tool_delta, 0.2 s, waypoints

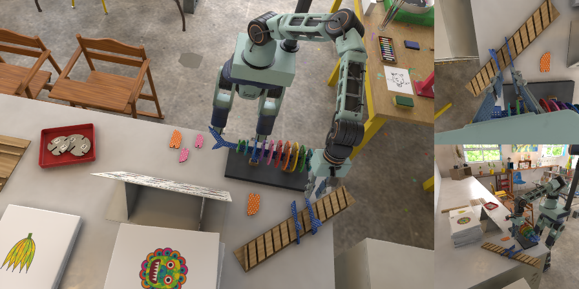R 400 921 432, 0 99 -17, -100 -1 -2, 24. Base. Camera 1100, 7 83 55, 100 -9 0

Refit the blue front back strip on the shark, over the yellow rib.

R531473528501501500500 B500500500
